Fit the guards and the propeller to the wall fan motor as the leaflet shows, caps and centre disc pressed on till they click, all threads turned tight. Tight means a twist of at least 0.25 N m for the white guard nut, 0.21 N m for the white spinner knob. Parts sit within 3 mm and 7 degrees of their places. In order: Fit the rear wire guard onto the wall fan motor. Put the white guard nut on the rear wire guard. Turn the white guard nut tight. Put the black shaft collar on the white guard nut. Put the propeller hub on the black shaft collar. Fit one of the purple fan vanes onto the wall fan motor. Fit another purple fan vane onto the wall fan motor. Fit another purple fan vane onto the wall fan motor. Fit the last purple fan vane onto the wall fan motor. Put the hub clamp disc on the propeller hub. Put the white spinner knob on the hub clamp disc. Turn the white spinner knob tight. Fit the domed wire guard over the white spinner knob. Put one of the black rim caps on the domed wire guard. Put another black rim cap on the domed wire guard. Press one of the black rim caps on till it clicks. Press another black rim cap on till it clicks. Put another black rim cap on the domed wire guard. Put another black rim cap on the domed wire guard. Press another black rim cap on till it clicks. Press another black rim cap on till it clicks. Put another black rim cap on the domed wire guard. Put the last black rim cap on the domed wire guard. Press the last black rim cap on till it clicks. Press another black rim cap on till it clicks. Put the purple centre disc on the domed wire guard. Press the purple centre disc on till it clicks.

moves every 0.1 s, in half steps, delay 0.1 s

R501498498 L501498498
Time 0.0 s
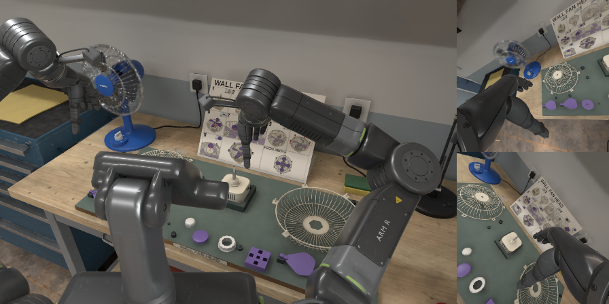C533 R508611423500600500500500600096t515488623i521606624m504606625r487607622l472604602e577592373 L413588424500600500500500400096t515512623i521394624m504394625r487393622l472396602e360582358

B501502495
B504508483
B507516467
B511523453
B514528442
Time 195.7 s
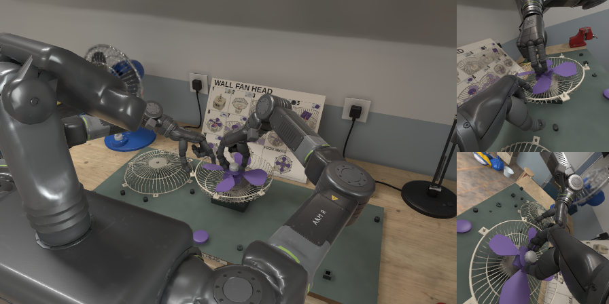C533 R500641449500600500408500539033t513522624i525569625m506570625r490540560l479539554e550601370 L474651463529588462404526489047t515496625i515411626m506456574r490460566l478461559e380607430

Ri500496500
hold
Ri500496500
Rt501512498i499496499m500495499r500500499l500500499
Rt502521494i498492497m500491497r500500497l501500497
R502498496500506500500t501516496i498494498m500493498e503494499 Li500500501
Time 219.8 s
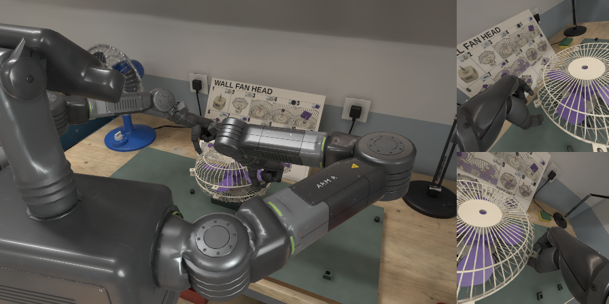C533 R519641425502600500581499559000t515537624i516556626m506544572r491541565l479539558e564584369 L481644476524594475420505441032t515485625i515421625m506456575r490460566l478461559e384591432

R499504497t500500499i500500499
R499504497t500498500i500502500
R499502497t500491500i499509500
Rt500494500i499506500m500500501r500500501l500500501
R497498496t500490499i499510499
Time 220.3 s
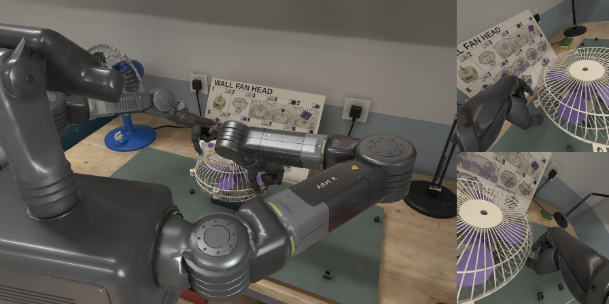C533 R519642425502600500581499559007t515531624i516562626m506544573r491541565l479539558e564585369 L481644476524594475420505441032t515485625i515421625m506456575r490460566l478461559e384591432

Rt500494500i499507500m500500501
Rt500496500i500505500r500499501
hold
Rt500501500
Ri500499500
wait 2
R499476497 L496478500
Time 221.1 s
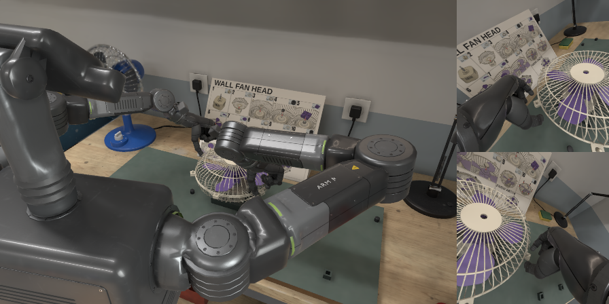C533 R519643424502600500581499559016t515525624i515568625m507544574r491540566l479539559e564585369 L481644476524594475420505441032t515485625i515421625m506456575r490460566l478461559e384591432

R500458496e499478493 L495458502
R501454494e497474492 L495450502
R503460495t500502500i499498500 L492458498t500497500i500503500
R521478501t500503500i500497500 L481466493500496500500t500491500i500508500e484470497
R544502510t500501500i500499500m500500501 L467482482501492503500t500488500i500512500
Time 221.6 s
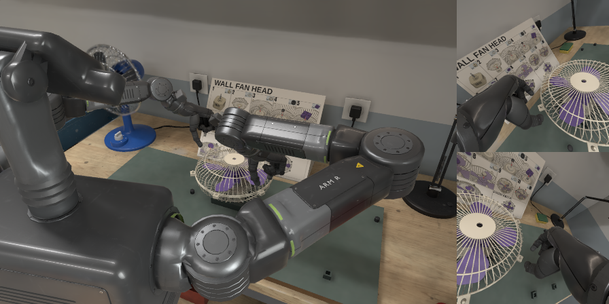C533 R520633424502600500581499559015t515526624i515567625m507544574r491540566l479539559e565581367 L480635476524594476420505440030t515484625i515422625m506456575r490460566l478461559e383587432

R566516516t500502500i500497500m499500500 L454506462502484505500t500498499i500502500
R584520519t500500501i499500500m500500501 L446528445502478505500t501494499i501506499m500500498r500499498l500500499
R592520520500500500500 L447548439502474505500t500497500i500503500m500500499r500499500l501500500
R592522520t500499500i500501500e518516453 L454558440501474507500t500497500m499500500
R595524524e514514458 L466568446501474507500t500498500i500503500m500500501r500500501l500500501e498468490
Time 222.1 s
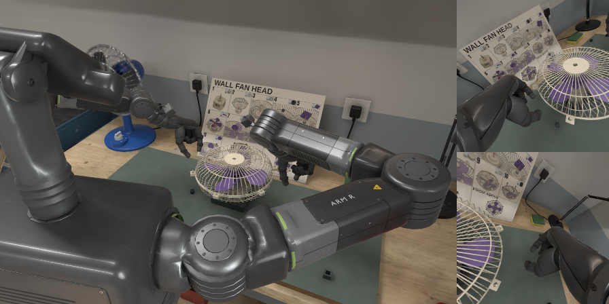C533 R541638429501600499581500559013t515527625i515566625m507544574r491540566l479539559e571586355 L467642465523596482432503427015t515474624i515432625m506456573r490459565l479461559e370574428

R597526525502498501500e510514465 L479572456499476506500t500497499i500504499l500501500e503510504
R597528525 L490564471497482505500t500499500i500501500e508530511
R595526524 L499542484501490503500t500499500i500502500e511526510
R595528524 L500524491t500495499i501505499m500500498r500500498l500499498
R593530523 L498506495500498500500t500500501i500500501m500500501r499500500l500499500
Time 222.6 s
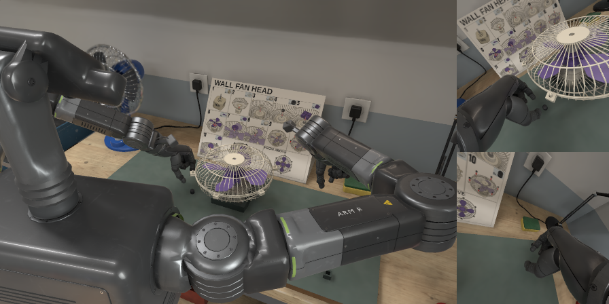C533 R569646436500600499580500560013t515527624i515566625m507544575r491540566l479539559e573590346 L464658456521597486444500417012t515472624i515434625m506457574r490460566l479461559e370574428

R590532521 Lt500498500i500501500m499500500
R582532519500500500500 Lt500503501i499497501m500500501r500500501l500500501
R561532516 L497498501t500502500
R537528511
R517516506
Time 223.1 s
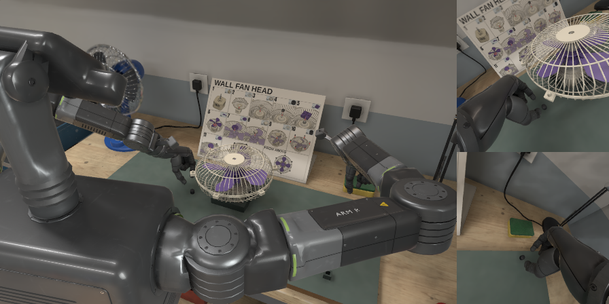C533 R590656441500600499580501560013t515527624i515566625m507544575r491540566l479539559e573593348 L464658456522597486445500416012t515472624i515434626m506457574r490460566l478461559e370575429

R502502501
hold
hold
R497512496503500499500 L502512496
R498528495 L505528494
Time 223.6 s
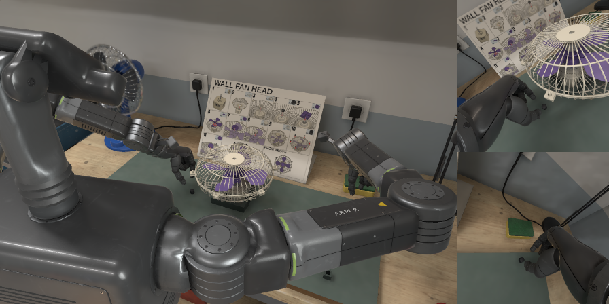C533 R592657442500600499580500560013t515527624i515566625m507544575r491540566l479539559e573594349 L464658456522597486445500417013t515473624i515434626m507457574r490460566l478461559e370575429

R498538495502500501500 L508536493
R497538496 L506538492
R496534498e497502510 L506534492
R496524498e497498510 L503524495
R496510498e499502502 L502512496
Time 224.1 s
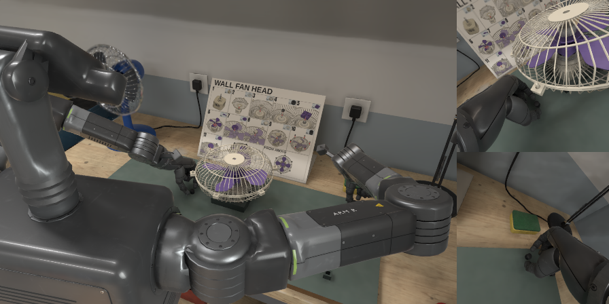C533 R592668441500600500580500560013t515527624i515566625m507544575r491540566l479539559e573596350 L466668455521597486445500417013t515473624i515434626m507457574r490460566l478461559e373583431

hold
hold
Rt500503500i500497500 Lt500497500i500504500
Rt500505500i500495500 L498500499t500495500i500506500
hold
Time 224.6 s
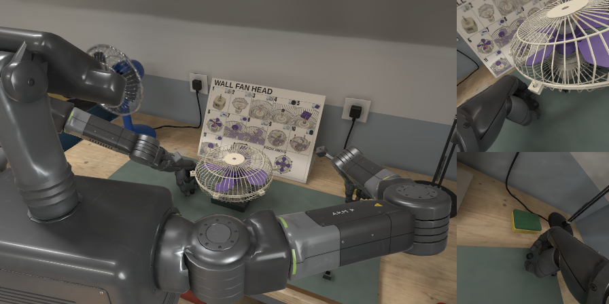C533 R592669441500600501580500560012t515528624i515566626m507544575r491540566l479539559e573596350 L467669455522597486445500417012t515472624i515434626m507457574r490460566l478461559e373585431

Rt500504500i501494500 Lt500496500i501508499
Rt500504500i501493500 Lt500496500i501508499
R497500496t500504500i501492499 Li501507499
Rt500504500i501491499 Lt500499500i500502500
Rt500501500i501494499 L496500498t501495498i501507497m500500499r500500499l500500499
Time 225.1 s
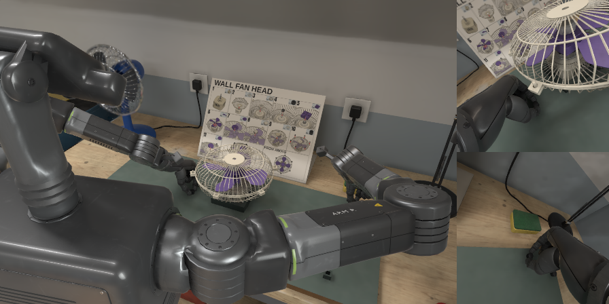C533 R592669441500600501580499560004t515534624i515561626m507544575r491540566l479539559e573596350 L467669455522597486445500417003t515467624i516441626m506457574r490460566l478461559e373585431

Rt500505499i501492498m500500499r499500499 Lt501490497i502511496m500500497r500500497l501500497
Rt501510497i502488496m500500497r500500497l500500498 Lt501488496i502513495
Rt501513495i502485494l501500497 Lt501490497i502510497m500500497r500500497
Ri502486495m500500497r500500497 Lt501489496i502511496m500500497r500500497l501500498
Rt501514495i502485495m500500497r500500497l501501498 Lm500500497l500500498
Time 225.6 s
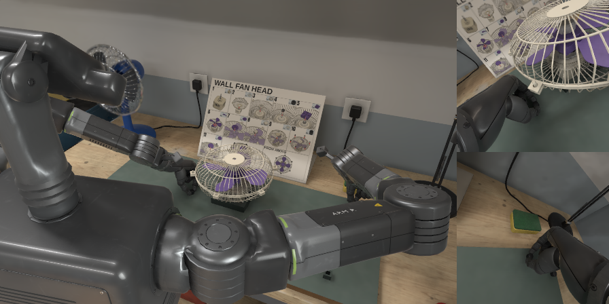C533 R592669441500600501580500560002t515535624i516558626m507544572r490540564l479539557e573596350 L466669454521597486445500417002t515466624i516442625m507456571r490460563l479461556e373585431

Rm500500497r500500497l500500498 Lm500500497r500500497l500500498
Rm500500497r500500497l500500498 Lt501493498i501508497m500500497r500500497l500500498
R496496498t502513496m500500497r500500497l500500498 L498496499t500496500i500504499m500500497l500499498
R495482497500498500500 L496478498500498500500t500496499r499499498
R489462499500496500500t502511497i502488496m500500497r500501497l500501498 L494456499500492500500m500499499e496464494
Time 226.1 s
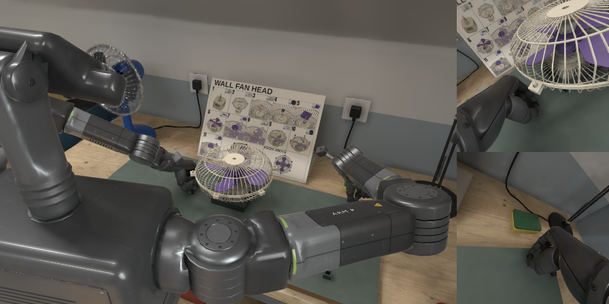C533 R592668441500600500580500560002t515535624i516558626m507544568r491540559l479540554e573596350 L466669455521597486445500416003t515467624i516442625m507456566r491460559l479460553e373585431

R469446505500486500500t501508498i501492497m500500497l500501498 L488430501500478500500r499498500e494452490
R442440510500474500500t501507498i501493498r499501499l500501499 L485410499500462500500e491446487
R423440512500464500500r499502500 L488398492500446500500t501495499i501506498e505440485
R413442516500458500500m500500501l500500501 L495394482500436500500t501494499i501507498e526434484
R410446516500452500500t501508498r500501501 L511408463500438500500t501492498i501508497m500500499r500500499l500499499e553436483
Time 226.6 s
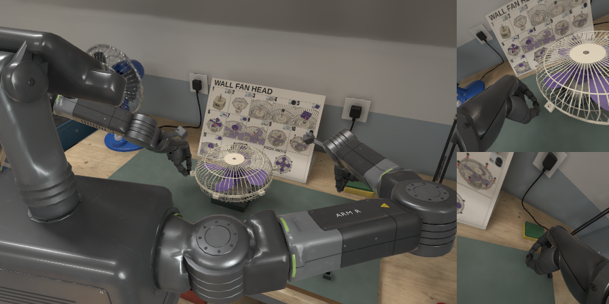C533 R578654444500600501565500576002t515534624i516559626m507544565r490541557l478541552e573593347 L464647454525597494476500403003t515467624i516442625m507455565r490458558l479460553e372572428

R405448517500448500500 L526430450499446502500t501491497i501509497m500500498r500499498
R405452517500446500500 L526476459499464502500t501490497i502510497
R403454517500446500500t502509498i502490497m500500499 L518514477502482501500t501488496i502511496
R400456518499448502500t502511497i502489496r500501499l500501499 L506522492500492500500m500500499r500500499l500500499
R397458519501450503500t501507498i501492498e490482531 Lt501493498i501507498
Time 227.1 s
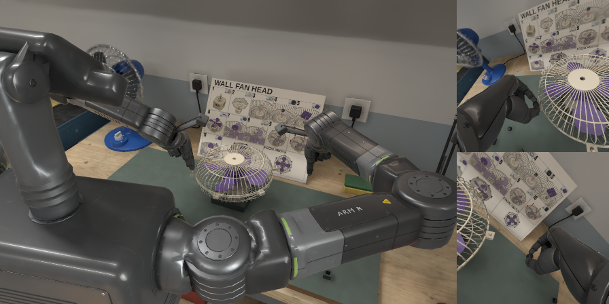C533 R553642448500600501521499598002t515534624i516559626m507544565r490542558l478541553e573590349 L470638446526597503511500401003t515466624i516442625m507455564r490457557l478459552e385563426

R402464519502456501500t501508498l501500500e488482534 Lt501496499i500504499
R411474515500466500500t501507498i501493498e486488538 Lm500500501r500500501l501500501
R436498509499478502500m500500501r500499501e490494526 Lm500500502l501500502
R467516504499488502500e496504513 Lr500501502
R487514500t501508498i501492498e498508508 L499498497
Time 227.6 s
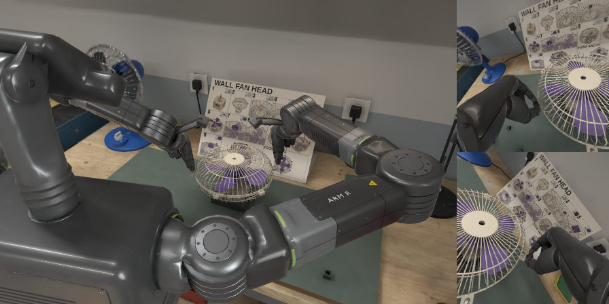C533 R532637453500600500489500599002t515534624i516559626m507544565r490542558l479541553e570586358 L469639446526597503512500401003t515466624i516441626m507455564r490457557l478459552e386564426

R496502500502500501500t501507498
hold
R497498496l500500501
hold
hold
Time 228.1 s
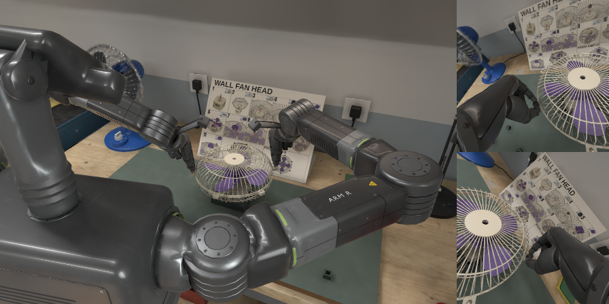C533 R531639453499600501488499599002t516534624i516559626m507544566r490542559l479541553e570587358 L470639446526597503512500401003t515466624i516441626m507455565r490458558l478459553e386563426

R499498502498500504500 L498500499503500499500
R499502502496500505500 L496504500
R497510501496500503500 L496510500
R498514499 L496514498501500498500
R498510499 L498510499
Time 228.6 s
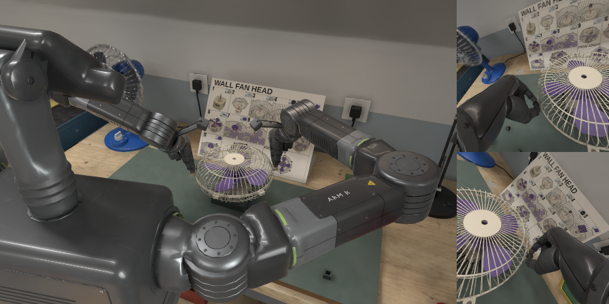C533 R531640453496600499488501599002t516534624i516559626m507544566r490542559l478541553e569588359 L469641447526596504512501401003t515466624i516441626m507455565r490458558l478459553e386564426

hold
L497498496
hold
hold
L498500499t500496499m500501501l500501501
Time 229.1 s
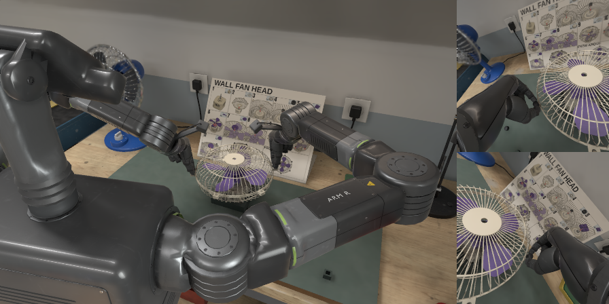C533 R531641454496600499488501599002t516534624i516558626m507544566r490542559l478541553e569588359 L469642446526596504512501401003t515466624i516441626m507455565r490458558l478459553e387565427

R496500498t500506498i501495498 L498502499t500497499i501504499
Rt500502500i500498500 Lt500499500i500501500m500500501l501500500
Rt500499500i500501500 Lt500501500i500499500m500499499l500499499
Rt500499500i500501500 Lt500501500m500499499
Rt501498500i500502500 Lt500502500i499498500
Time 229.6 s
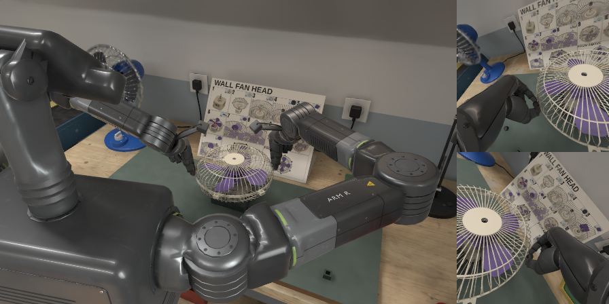C533 R531642454496600499488501599004t515533625i516559627m507544566r490542559l478541553e569588359 L469642446526596504512501401005t515468624i516441626m507455565r490458558l478459553e387565427

Rt501498500i500503500 Lt500502500i499497500
Rt500495500i499507500m500500501r500500501l500500501 Lt500505500i499493500m500501501r500500501l501500501
Rt499494500i499507499m500499505r500500503l500498503 Lt500504500m500501505r500500502l500500501
Rt499497500i499505499r500500504 Lt500502500i500496500m499500504l501502503
Ri500501499m499500505l501499503 Lm499499504r500500502l500501503
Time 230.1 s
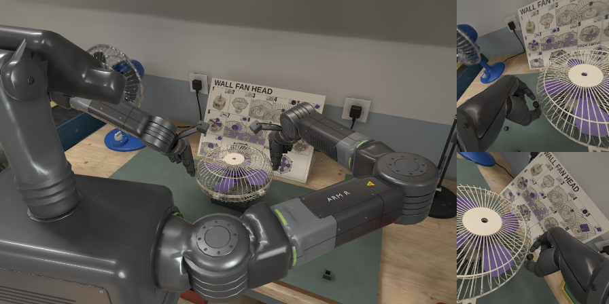C533 R531642454496600499488501599013t515527625i515566626m507543569r490542561l478540555e569588359 L469642446526596504512501401013t515472624i515434626m507456568r490458560l478459553e387565427

Rm499500502r500500502l501499502 Lm499499503r500500502
Rm499500502r500500502l500500502 Lm500500502r500500502l500500502
Rm500500502l500500502 Lm500500502r500500502
Rm500500502r500500502 Lm500500502r500500502l500500502
R499494497r500499501 L496494498r500500502
R498482499502500496500r500499501 L496482498t500501500m500500502r500500502
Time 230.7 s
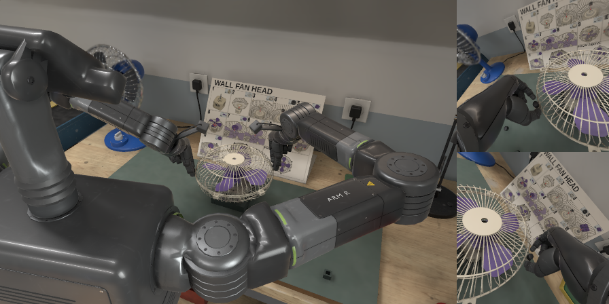C533 R531642454496600499488501599013t515527625i515567625m506543573r490542565l479539559e569588359 L469642446526596504512501401013t515472624i515433626m506456572r490458563l478460558e387565427

R497470496503500495500r500499501 L498470495499500502500l501500501
R499476479503500495500 L499476479m500501501r500501501
R504490464 L499490466m500501501r500501501e511486492
R503500470501500498500e509498478 L499500470498500499500l500501501e510492494
R500502487 L500504487
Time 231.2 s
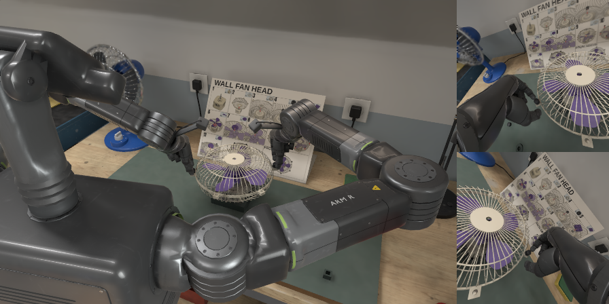C533 R532638449500600500489500599013t515527625i515567625m506543574r490540566l479539559e571588356 L469638442526597504511501401014t515473624i515433626m506456574r490459565l479460559e387562425

R496502498 L499504497
R496506500 L496506500
R498508499 L496508500l501500500
R499512497 L496512498
R500514496 L497514496
